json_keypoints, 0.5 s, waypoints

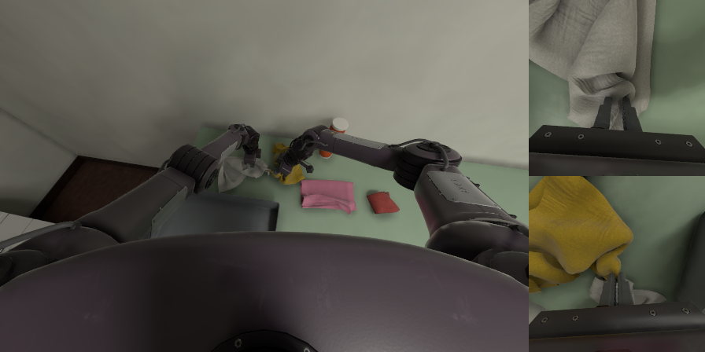R 519 -58 70, 7 40 -91, -94 34 8, 3. L 591 58 21, 0 -1 -100, 99 -15 0, 16. Base. Head 0 62. Camera 117 -3 782, 47 0 -88, 0 -100 0
{"right": {"points": [510.2, -105.4, 180.0, 529.4, -61.6, 69.4, 507.7, -53.8, 71.1]}, "left": {"points": [591.1, 59.0, 141.5, 609.2, 55.6, 21.5, 573.5, 60.9, 21.4]}, "base": [0.0, 0.0, 0.000], "head": [0.001, 1.082]}

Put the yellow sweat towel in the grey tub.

{"right": {"points": [504.2, -113.9, 182.9, 522.1, -68.5, 72.8, 503.1, -61.4, 74.6]}, "left": {"points": [586.7, 65.2, 128.9, 604.1, 63.1, 8.9, 569.0, 68.0, 9.0]}, "base": [-0.1, 0.0, 0.000]}
